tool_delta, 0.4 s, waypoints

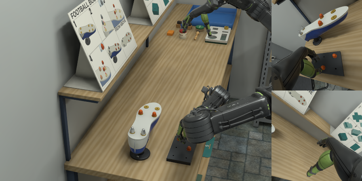R 273 712 1780, 0 100 0, -92 0 39, 96, tips 15 -12 123, 21 106 124, 4 106 125, -13 107 122, -28 104 102. L 208 1007 1376, -1 100 0, 98 1 22, 24, tips 15 -27 124, 24 -66 125, 6 -66 126, -10 -40 66, -21 -39 59. Base. Camera 1074, 0 49 87, 100 0 0

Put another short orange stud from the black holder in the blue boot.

R500500500500500500500 L496504511500500500501t500501500i500500500m500500500r500500500l500500500 B500500500
